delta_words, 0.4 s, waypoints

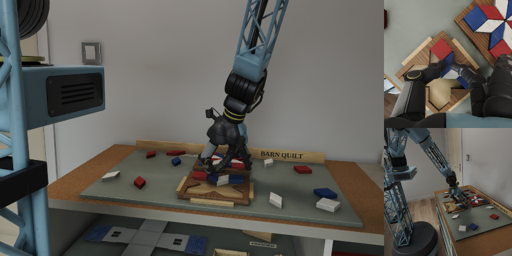R 76 326 948, -23 92 31, 82 0 57, 8, tips 0 -17 176, 30 115 165, 0 15 179, -30 113 166. Camera 391, 1 21 98, 100 -2 0

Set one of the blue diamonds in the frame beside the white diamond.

R down 8 tipaway 0 close 8t500504499i500503497m500494498r500500500
